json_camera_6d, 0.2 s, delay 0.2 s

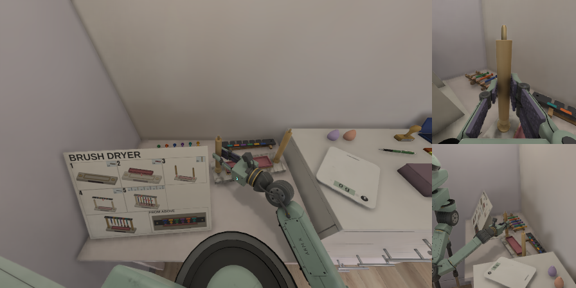R 14 42 564, -71 -42 57, 70 -50 51, 22. Base. Camera 564, 0 -71 -71
{"arm": {"position": [0.014, 0.042, 0.564], "rotation": [-0.073, -0.756, -0.650, 0.699, -0.504, 0.507], "gripper": 0.022}, "base": [0.000, 0.000, 0.000]}

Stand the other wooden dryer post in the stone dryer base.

{"arm": {"position": [0.014, 0.048, 0.570], "rotation": [-0.074, -0.756, -0.650, 0.699, -0.505, 0.507], "gripper": 0.013}, "base": [0.000, 0.000, 0.000]}
